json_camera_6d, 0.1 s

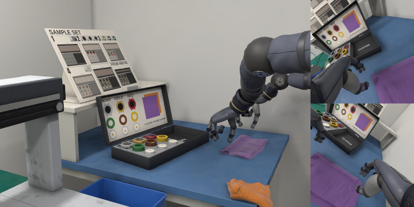R 385 87 1371, -10 99 12, -87 -15 47, 34, tips 15 22 125, 24 71 125, 6 72 126, -10 40 66, -21 39 59. L 250 127 1203, 6 95 30, 87 10 -48, 34, tips 15 -22 124, 24 -71 125, 6 -72 125, -10 -40 66, -21 -39 59. Base. Camera 432, 0 -98 -20
{"right": {"position": [0.385, 0.087, 1.371], "rotation": [-0.482, 0.053, -0.875, -0.870, -0.148, 0.471], "gripper": 0.034, "thumb": [0.015, 0.022, 0.125], "index": [0.024, 0.071, 0.125], "middle": [0.006, 0.072, 0.126], "ring": [-0.010, 0.040, 0.066], "little": [-0.021, 0.039, 0.059]}, "left": {"position": [0.250, 0.127, 1.203], "rotation": [0.490, -0.290, 0.822, 0.870, 0.098, -0.484], "gripper": 0.034, "thumb": [0.015, -0.022, 0.124], "index": [0.024, -0.071, 0.125], "middle": [0.006, -0.072, 0.125], "ring": [-0.010, -0.040, 0.066], "little": [-0.021, -0.039, 0.059]}, "base": [0.000, 0.000, 0.000]}

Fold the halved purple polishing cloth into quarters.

{"right": {"position": [0.374, 0.093, 1.389], "rotation": [-0.491, 0.053, -0.869, -0.869, -0.107, 0.484], "gripper": 0.034, "thumb": [0.015, 0.022, 0.125], "index": [0.024, 0.071, 0.126], "middle": [0.006, 0.071, 0.125], "ring": [-0.010, 0.041, 0.066], "little": [-0.022, 0.039, 0.060]}, "left": {"position": [0.256, 0.132, 1.218], "rotation": [0.490, -0.292, 0.821, 0.870, 0.100, -0.484], "gripper": 0.034, "thumb": [0.015, -0.022, 0.124], "index": [0.024, -0.071, 0.125], "middle": [0.006, -0.072, 0.125], "ring": [-0.010, -0.040, 0.066], "little": [-0.022, -0.039, 0.059]}, "base": [0.000, 0.000, 0.000]}
